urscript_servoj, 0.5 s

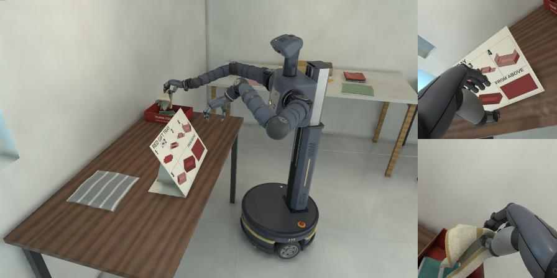R joints 89 60 -98 88 9 -50 91, 727 -442 982, 60 -25 -76, 70 -29 65, 4, tips 15 41 122, 21 59 125, 5 61 125, -13 56 122, -28 59 109. L joints 98 55 -73 128 71 -84 60, 480 156 1055, 10 -2 -99, -97 23 -11, 52, tips 15 -13 124, 21 -80 125, 4 -80 126, -13 -81 122, -27 -83 110. Torso joints 617. Base. Camera 668 1476 1703, -10 -86 -50, -99 12 -1
servoj([1.5465, 1.0515, -1.7019, 1.5338, 0.1505, -0.8650, 1.5851]) # right
rq_move(245) # right
set_thumb([0.015, 0.041, 0.122]) # right
set_index([0.021, 0.059, 0.125]) # right
set_middle([0.005, 0.061, 0.125]) # right
set_ring([-0.013, 0.056, 0.122]) # right
set_little([-0.028, 0.059, 0.109]) # right
servoj([1.7108, 0.9569, -1.2821, 2.2349, 1.2308, -1.4609, 1.0452]) # left
rq_move(117) # left
set_thumb([0.015, -0.013, 0.124]) # left
set_index([0.021, -0.080, 0.125]) # left
set_middle([0.004, -0.080, 0.126]) # left
set_ring([-0.013, -0.081, 0.122]) # left
set_little([-0.027, -0.083, 0.110]) # left
set_torso([0.617])
set_base([0.000, 0.000, 0.0000])

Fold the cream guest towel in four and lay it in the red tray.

servoj([1.4870, 0.9676, -1.7034, 1.3517, 0.0286, -0.8394, 1.7049]) # right
rq_move(255) # right
set_thumb([0.016, 0.048, 0.120]) # right
set_index([0.020, 0.054, 0.123]) # right
set_middle([0.005, 0.058, 0.124]) # right
servoj([1.7048, 0.9604, -1.2854, 2.2419, 1.2234, -1.4568, 1.0494]) # left
rq_move(116) # left
set_torso([0.620])
set_base([0.000, 0.000, 0.0003])
